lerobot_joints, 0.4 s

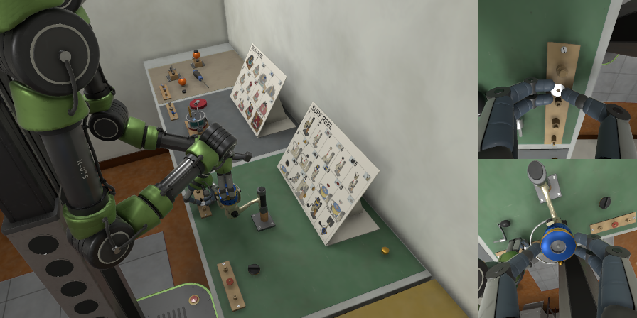R joints -30 -13 113 29 -73 131, 359 -2 978, 0 0 -100, -21 -98 0, 49, tips 0 -33 145, 12 33 147, -12 33 147. L joints -13 -7 75 9 -109 13, 290 155 790, -5 1 -100, -100 1 5, 9, tips 0 14 129, 12 -12 131, -12 -13 131. Torso joints 810. Base. Camera 217 -796 1725, 18 76 -62, 94 -31 -10
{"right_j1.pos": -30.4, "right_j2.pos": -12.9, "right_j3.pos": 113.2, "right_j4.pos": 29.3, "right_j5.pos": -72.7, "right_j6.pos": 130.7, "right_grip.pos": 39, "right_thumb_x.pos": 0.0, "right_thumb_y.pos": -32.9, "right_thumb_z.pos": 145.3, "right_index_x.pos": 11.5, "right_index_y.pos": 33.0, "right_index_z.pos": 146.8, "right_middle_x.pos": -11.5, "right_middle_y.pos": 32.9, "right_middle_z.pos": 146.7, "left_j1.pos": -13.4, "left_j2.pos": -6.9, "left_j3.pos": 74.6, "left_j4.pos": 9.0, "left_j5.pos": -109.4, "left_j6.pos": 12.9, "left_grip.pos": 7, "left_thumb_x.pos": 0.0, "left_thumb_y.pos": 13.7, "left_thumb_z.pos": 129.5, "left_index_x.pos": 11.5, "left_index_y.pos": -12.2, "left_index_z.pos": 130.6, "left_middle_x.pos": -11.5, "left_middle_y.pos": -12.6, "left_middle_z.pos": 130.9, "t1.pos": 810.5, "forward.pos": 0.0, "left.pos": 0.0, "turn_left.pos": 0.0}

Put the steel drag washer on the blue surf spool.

{"right_j1.pos": -30.4, "right_j2.pos": -12.9, "right_j3.pos": 113.4, "right_j4.pos": 29.3, "right_j5.pos": -72.8, "right_j6.pos": 130.7, "right_grip.pos": 27, "right_thumb_x.pos": 0.0, "right_thumb_y.pos": -30.4, "right_thumb_z.pos": 144.8, "right_index_x.pos": 11.5, "right_index_y.pos": 30.5, "right_index_z.pos": 146.3, "right_middle_x.pos": -11.5, "right_middle_y.pos": 30.4, "right_middle_z.pos": 146.2, "left_j1.pos": -13.3, "left_j2.pos": -7.9, "left_j3.pos": 76.9, "left_j4.pos": 9.4, "left_j5.pos": -110.1, "left_j6.pos": 13.3, "left_grip.pos": 0, "left_thumb_x.pos": 0.0, "left_thumb_y.pos": 7.5, "left_thumb_z.pos": 126.4, "left_index_x.pos": 11.5, "left_index_y.pos": -8.1, "left_index_z.pos": 128.5, "left_middle_x.pos": -11.5, "left_middle_y.pos": -9.1, "left_middle_z.pos": 129.2, "t1.pos": 810.5, "forward.pos": 0.1, "left.pos": 0.0, "turn_left.pos": 0.0}
